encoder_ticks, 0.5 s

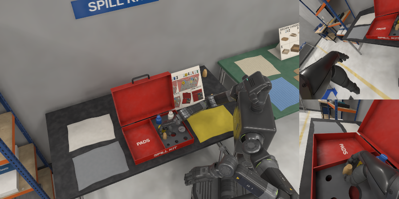R joints 34 24 -47 105 18 -69 70, 505 -42 56, 10 42 -90, 99 -16 3, 27, tips 15 25 124, 24 66 125, 6 68 125, -10 43 56, -22 42 51. L joints 69 117 -41 135 102 -70 27, 268 397 337, 0 0 -100, -100 0 0, 96, tips 15 12 123, 21 -106 124, 4 -106 125, -13 -107 122, -28 -104 102. Torso joints 330. Base. Camera 341 983 1484, 17 -68 -71, -98 -19 -5
2433,2325,1512,3242,2248,1262,2846,27,15,25,124,24,66,125,6,68,125,-10,43,56,-22,42,51,2836,3379,1582,3585,3212,1257,2352,96,15,12,123,21,-106,124,4,-106,125,-13,-107,122,-28,-104,102,330,0,0,2048

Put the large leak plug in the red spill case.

2433,2325,1512,3242,2248,1262,2847,34,15,22,124,24,70,125,6,72,125,-10,42,56,-21,41,51,2836,3379,1582,3585,3212,1257,2352,96,15,12,123,21,-106,124,4,-106,125,-13,-107,122,-28,-104,102,330,0,0,2048
